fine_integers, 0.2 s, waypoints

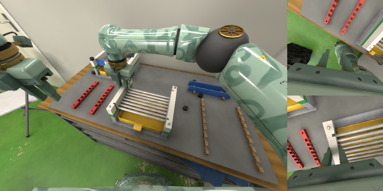R 511 97 124, 0 0 -100, -31 -95 0, 21. L 375 300 220, 1 0 -100, -2 -100 0, 36. Base. Head 0 50. Camera 183 0 456, 64 0 -77, 0 -100 0
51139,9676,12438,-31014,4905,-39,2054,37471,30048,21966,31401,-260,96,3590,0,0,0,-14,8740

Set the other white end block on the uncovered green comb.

51085,9807,12371,-31009,4860,19,3553,37434,30042,21968,31467,-260,124,3591,6,-13,5,-16,8742
